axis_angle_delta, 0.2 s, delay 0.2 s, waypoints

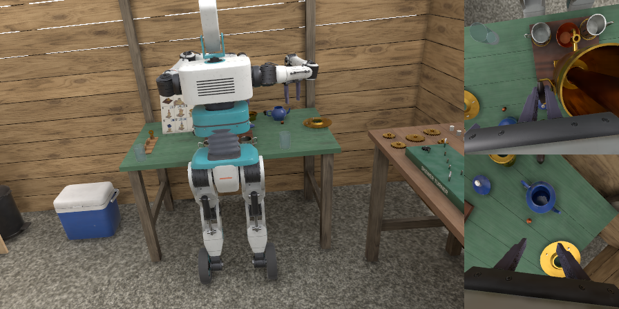R 540 -431 898, 0 0 -100, 50 -86 0, 76. L 384 -132 962, 0 0 -100, -1 100 0, 17. Base. Camera -1606 -114 1619, 89 4 -45, 0 -100 -10

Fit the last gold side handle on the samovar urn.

right position: 0.0 0.0 0.0; rotation: 0.78 -0.18 0.60 0.3
left position: 0.0 0.0 0.0; rotation: -0.01 0.01 -1.00 0.5; gripper: 2.7
base: 0.0 0.0 0.0
